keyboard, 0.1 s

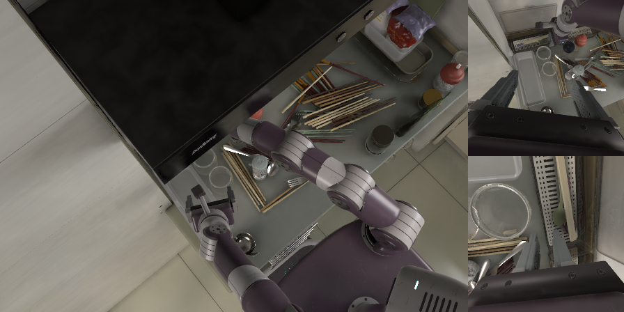R -153 1487 539, -20 97 13, -63 -23 74, 25. L -115 1223 272, -13 77 62, 98 -1 22, 94. Base. Camera 1579, -4 95 30, 100 4 0

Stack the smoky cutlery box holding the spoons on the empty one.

R> f3
